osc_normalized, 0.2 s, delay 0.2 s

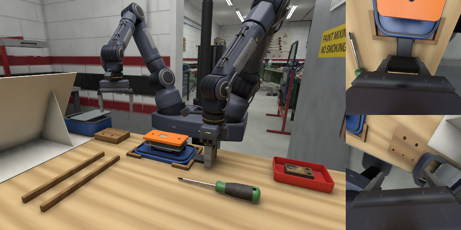R 345 -272 992, 0 0 -100, 53 -85 0, 110. L 430 159 897, 0 0 -100, -100 1 0, 64. Base. Camera 982 273 1198, -88 -39 -28, -41 91 1

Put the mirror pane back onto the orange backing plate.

[-0.006, -0.244, 0.001, -0.009, 0.003, -0.216, -1.00, 0.000, 0.000, 0.000, 0.000, 0.000, 0.000, 0.02, 0.000, 0.000, 0.000]
